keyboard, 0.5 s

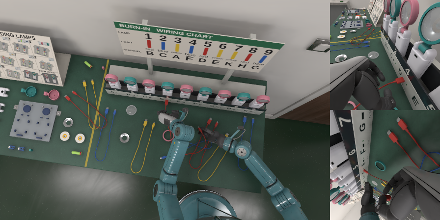R 168 1226 218, -85 -36 38, -33 93 15, 1, tips 19 34 106, 18 57 108, 6 44 67. L 32 1276 316, 23 77 60, 97 -23 -9, 11, tips 17 -28 106, 17 -65 107, 6 -44 73. Base. Camera 1357, 1 97 24, 100 -1 0

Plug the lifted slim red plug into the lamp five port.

R> x1 L> d42 r31 s60 k3 e4 l28 x1 index 0 1 0
